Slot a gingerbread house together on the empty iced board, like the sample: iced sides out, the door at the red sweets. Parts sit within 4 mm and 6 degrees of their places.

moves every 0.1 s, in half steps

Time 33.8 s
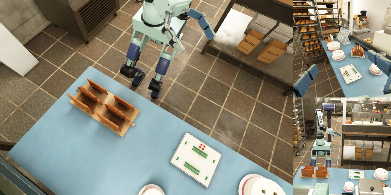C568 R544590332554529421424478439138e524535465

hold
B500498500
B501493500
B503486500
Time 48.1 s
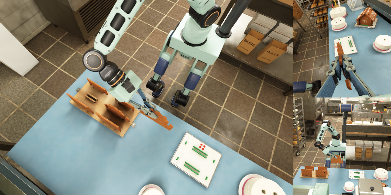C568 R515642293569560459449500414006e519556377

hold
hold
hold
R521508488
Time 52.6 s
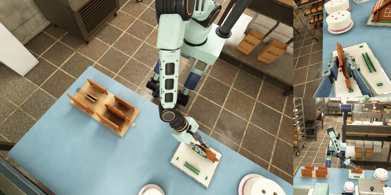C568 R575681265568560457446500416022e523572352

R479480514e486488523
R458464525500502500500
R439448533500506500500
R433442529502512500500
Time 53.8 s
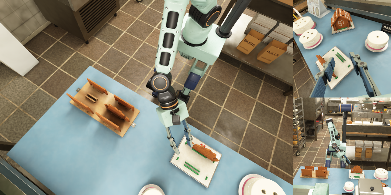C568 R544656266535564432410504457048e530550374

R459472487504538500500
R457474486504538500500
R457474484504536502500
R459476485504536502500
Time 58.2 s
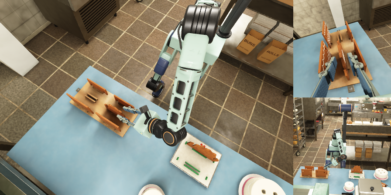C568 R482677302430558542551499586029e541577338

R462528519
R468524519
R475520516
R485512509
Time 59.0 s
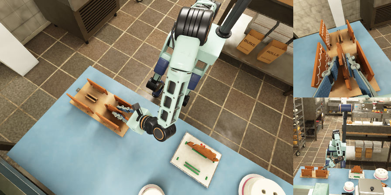C568 R476682306430558542551499586019e537580338

hold
hold
hold
hold
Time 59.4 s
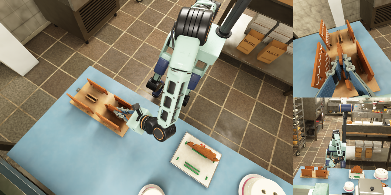C568 R476682306430558542551499586006e537580338

R500496500
R500484500
R500468500
R500456500
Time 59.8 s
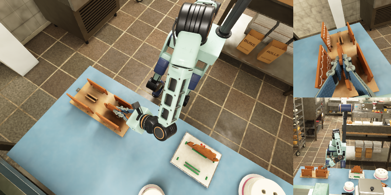C568 R476678306430558542551500586006e537577339

R500448500
R500448500
R500454500
R500474500
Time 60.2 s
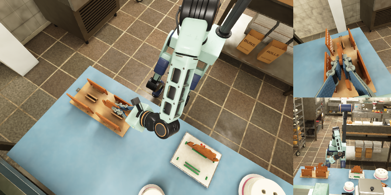C568 R476667306430558542551500586006e538571343

R500492500
hold
hold
R506482495502490500500
R515462487502478498500
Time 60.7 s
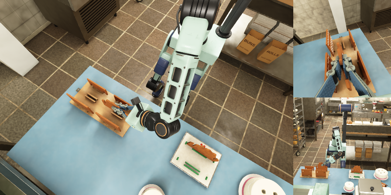C568 R476665306429557541549499587006e539569344

R524446482500470496500
R524440480500466496500
R528442478502464496500
R530448478502464496500
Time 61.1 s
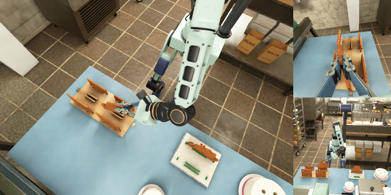C568 R481653302423559522525497597006e545556354

R530452474502464496500
R532458475502462496500
R534464473501462494500
R534470473500462496500
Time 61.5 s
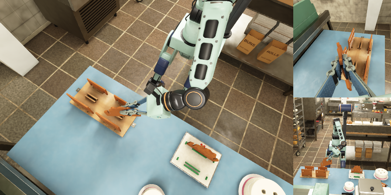C568 R489644296422562500497496600006e550547365

R534474473502462496500
R539480471502462496500
R539486469500462496500
R541492469500462496500
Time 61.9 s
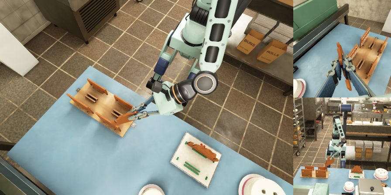C568 R497640290426564479468495595006e554541373

R541496469502462494500
R543498467502462494500
R543502467500464496500
R543502467500462496500
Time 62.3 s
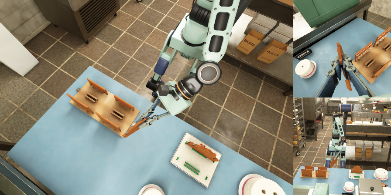C568 R506640283437567460443495582006e556538379

R543502469500462496500
R543502469500462496500
R545502470500462496500
R543500467502462496500
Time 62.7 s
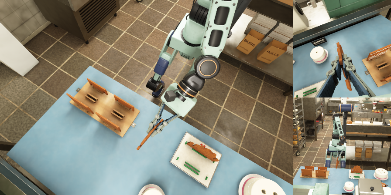C568 R516640276453569445422497562006e557537382

R543500469502462496500
R543502469500462496500
R543502469498462496500
R545502470498462496500
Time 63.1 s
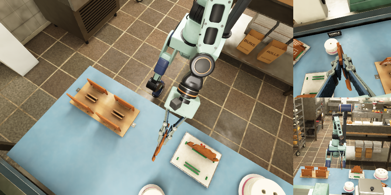C568 R525641269473570435407499538006e555537383

R545502470496462498500
R545500470496462498500e497506486
R547502472496462498500e494506481
R547502472496462498500e481510482
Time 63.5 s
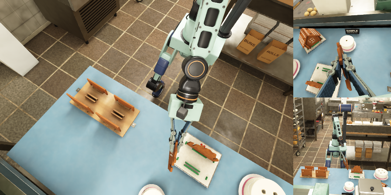C568 R535642263494569428400501509006e554538380

R541502471494462498500
R544506474494462498500
R542508473494462498500
R540514475494462498500
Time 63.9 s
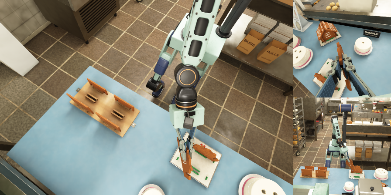C568 R545643257517567427402503480006e548542375

R536522477494462498500
R536526477494462498500
R534532481494462498500
R532540483494464499500
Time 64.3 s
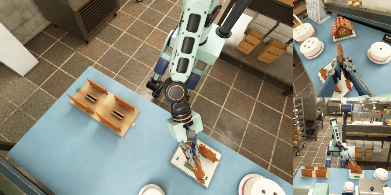C568 R552648252536564432410503456006e540549366

R530546482494464498500
R529548484494462498500
R525552484492462497500
R525556486492464497500
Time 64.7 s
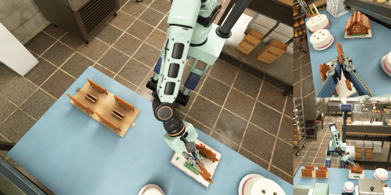C568 R559658249555561442427502432006e532562355

R523562488494468499500
R521566490496472500500
R513560493498482500500
R504546496498494500500
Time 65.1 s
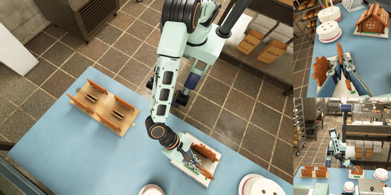C568 R564673246569558456445501416006e528577345

R500524500498500500500
hold
hold
hold
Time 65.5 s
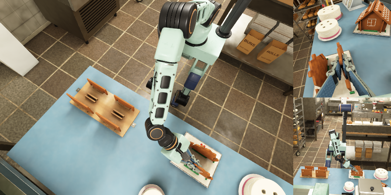C568 R564676246569557455445500416006e527580344

hold
R500500500
R500504500500498500500
R502508498
R502512498
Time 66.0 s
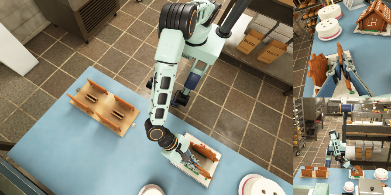C568 R564677246569557456446500416006e527581343

R500512500500500502500
R500510500
R500510500
R500512500
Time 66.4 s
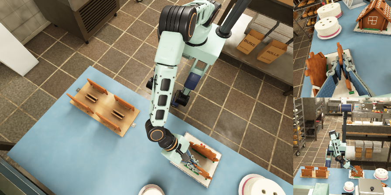C568 R564679246568558456446499416006e526582343

R500512500
R500510500
R500506500
hold
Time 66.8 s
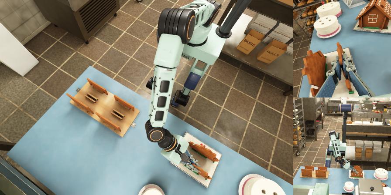C568 R564682246568558456446499416006e526583342

R500502500
hold
R500502500500500500516
hold
hold
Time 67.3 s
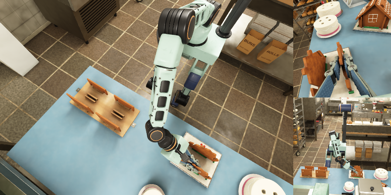C568 R564682246568558456446499416019e526583342

hold
R500500500500500500526
R487490507
R468474519
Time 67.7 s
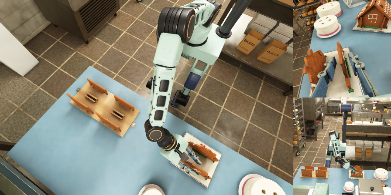C568 R562681247568558456446499416046e526583343

R449458534
R436450545502500502500
R423452552504498504500
R417460555507498509500
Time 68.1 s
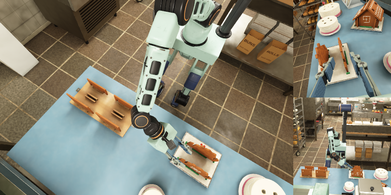C568 R547670257567561457446499416048e523574351

R415476559509498511500
R415486561509498513500
R410496563509498511500
R412502563507498511500
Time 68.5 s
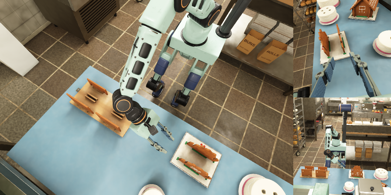C568 R528668270561569461447500415048e521568358

R412504565507498511500
R416504569507498509500
R420506574507498509500
R423506576505498508500
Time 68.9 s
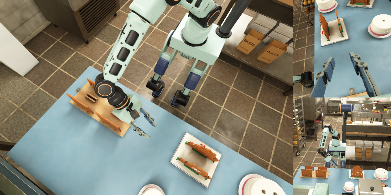C568 R510669285557575465448500415048e518566364

R427504580505500508500
R429504582507500509500
R429506582507498511500
R431506581507498511500
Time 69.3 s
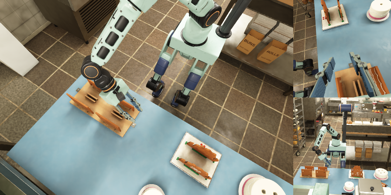C568 R494670303551580468448499415048e515564370

R431506585509498511500
R429506582509498513500
R433514577509498513500
R446526568509500511500
